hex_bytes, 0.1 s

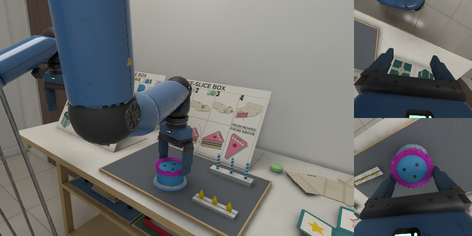R 7 341 623, 0 100 0, -66 0 75, 94. L -376 226 754, 0 100 0, -92 0 40, 94. Base. Camera 413, 1 30 95, 100 -4 0

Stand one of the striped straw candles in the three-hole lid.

7C27FB7C9800800800000800800800800800800000800800800
